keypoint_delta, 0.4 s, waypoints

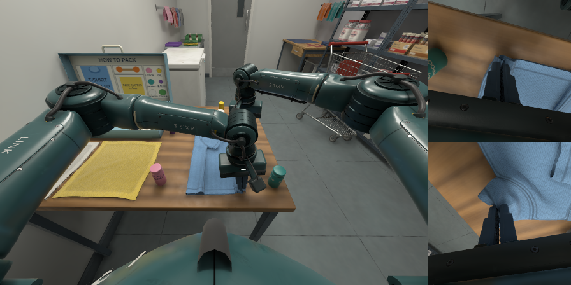R 125 348 460, 14 99 0, -95 13 29, 4. L 82 377 233, 13 99 1, -99 13 0, 2. Base. Head 0 42. Camera 408, 0 67 74, 100 0 0

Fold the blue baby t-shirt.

R458481497524494510514500504 L476494499518500500526493500 B500499500
